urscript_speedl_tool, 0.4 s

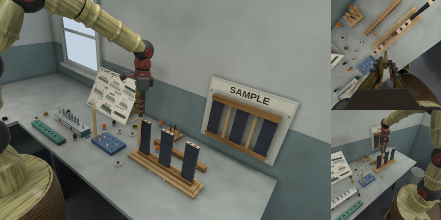R -71 494 870, -1 100 1, 23 1 -97, 14. Base. Camera 812, 4 48 88, 100 -9 0

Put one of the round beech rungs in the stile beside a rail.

speedl(in_tool([0.156, 0.044, 0.065, -0.01, -0.02, -1.18]), a=5)
rq_move(254)
set_base([0.000, 0.000, 0.000])
